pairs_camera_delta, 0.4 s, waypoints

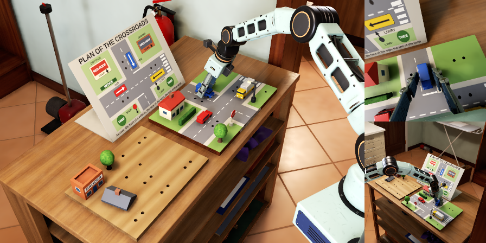R 88 -123 1566, -29 55 78, 58 -54 60, 44. Camera 985, -2 -75 -66

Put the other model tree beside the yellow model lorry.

position x=-11 y=-16 z=-27 rotation rx=-0.1 ry=-0.1 rz=+0.0 grip=+1
